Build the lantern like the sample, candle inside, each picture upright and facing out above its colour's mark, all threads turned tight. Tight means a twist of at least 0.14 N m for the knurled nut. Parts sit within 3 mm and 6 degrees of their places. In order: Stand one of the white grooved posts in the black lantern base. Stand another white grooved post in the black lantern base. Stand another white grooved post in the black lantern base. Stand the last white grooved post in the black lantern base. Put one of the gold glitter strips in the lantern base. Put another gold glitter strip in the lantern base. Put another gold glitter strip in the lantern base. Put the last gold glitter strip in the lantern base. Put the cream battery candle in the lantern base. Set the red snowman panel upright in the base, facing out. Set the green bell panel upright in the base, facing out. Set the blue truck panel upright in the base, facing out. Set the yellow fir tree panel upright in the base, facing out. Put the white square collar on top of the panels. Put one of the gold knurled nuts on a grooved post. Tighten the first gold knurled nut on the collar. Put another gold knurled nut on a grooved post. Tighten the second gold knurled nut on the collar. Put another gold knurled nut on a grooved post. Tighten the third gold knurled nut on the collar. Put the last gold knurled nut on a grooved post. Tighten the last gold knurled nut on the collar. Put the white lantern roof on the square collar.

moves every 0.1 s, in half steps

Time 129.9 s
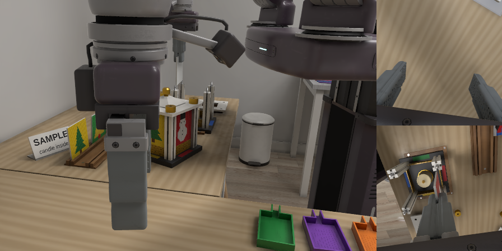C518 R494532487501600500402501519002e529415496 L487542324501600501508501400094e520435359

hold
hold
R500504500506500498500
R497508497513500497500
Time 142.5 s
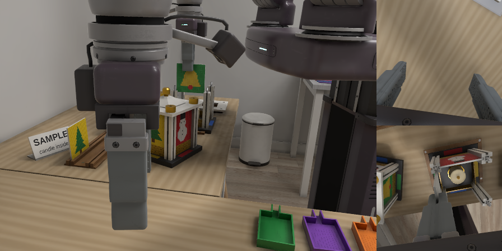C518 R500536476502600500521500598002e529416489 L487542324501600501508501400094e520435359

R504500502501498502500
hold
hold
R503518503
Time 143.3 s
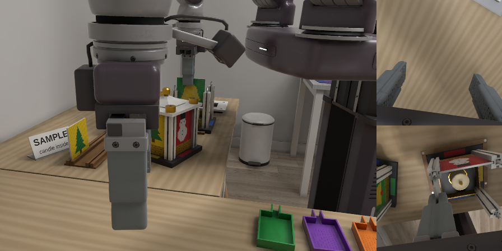C518 R501547476502600501520499598002e521424485 L487543324501600501508501400094e520435359

R503542503
R503526503
R503516503498500501500
hold
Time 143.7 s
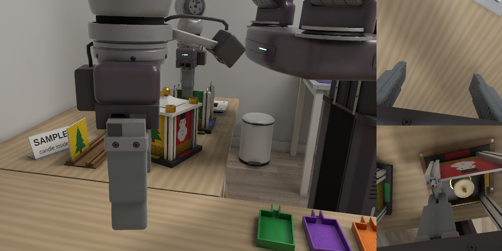C518 R501554476501600500520500598002e516429484 L487542324501600501508501400094e520435359

hold
hold
R501498502500500500511
hold
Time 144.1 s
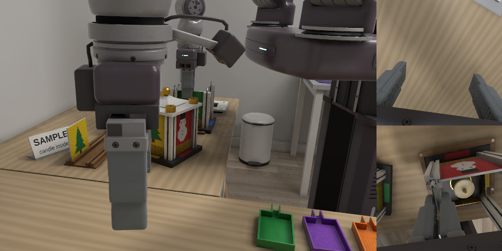C518 R501555476501600500520500598013e516429484 L487542324501600501508501400094e520435359

hold
hold
hold
hold
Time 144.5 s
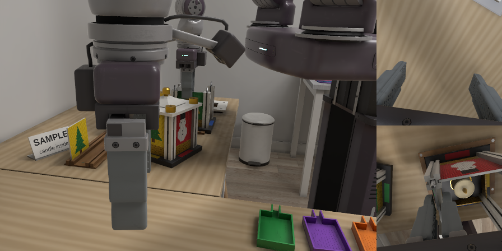C518 R501555476501600500520500598013e516429484 L487542324501600501508501400094e520435359

R503474500 L496496527500508500460
R502446509500502500500 L487494554500518500460
R498436542500514500500 L481490582500528500460
R496442578500528500500 L476488598500536500474
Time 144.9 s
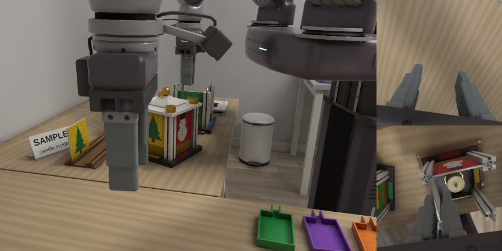C518 R500544481501600500526500597013e521422488 L484542336501600501493501400036e518432365

R492452602500536500500 L472488609500540500500
R489460611500540500500 L472488612500540500500
R489464614503540500500 L472490609500538500500
R492464614503542500500 L473492607501540502500
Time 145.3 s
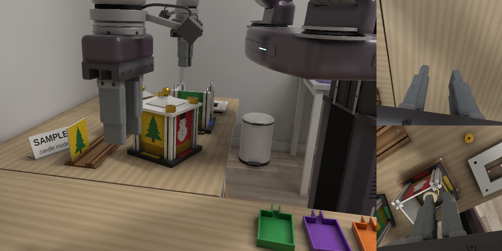C518 R498536504500600499552501585013e527416502 L478540359501600499465500406032e514426378

R492466614503542500500 L473492607503540500500
R492466614503540500500 L471492608503540500500
R492466614504540499500 L474496611500540500500
R491468607503538497500 L472498609501540502500
